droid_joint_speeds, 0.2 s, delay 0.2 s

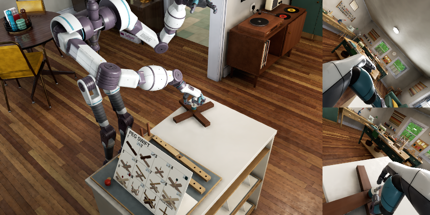R joints 95 13 -112 91 42 -49 75, 687 186 72, 4 1 -100, 88 48 4, 22, tips 24 28 133, 26 87 136, 8 55 80. L joints 17 38 47 131 69 -71 79, 519 488 561, 68 -72 -12, -73 -68 -2, 119, tips 21 13 152, 30 -130 154, 6 -130 154. Torso joints 552. Base. Camera 1613 -1043 1329, -54 55 -64, 74 67 -6

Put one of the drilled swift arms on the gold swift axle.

[0.14, 0.03, 0.05, 0.09, 0.14, -0.06, -0.05, 0.80, 0.000, 0.000, 0.000, 0.000, 0.000, 0.000, 0.000, 0.000, 0.008, 0.01, 0.01, 0.00, 0.00, 0.00, 0.00, 0.01, 0.00, 0.000, 0.000, 0.000, 0.000, 0.000, 0.000, 0.000, 0.000, 0.000, -0.003, 0.000, 0.000, 0.00]
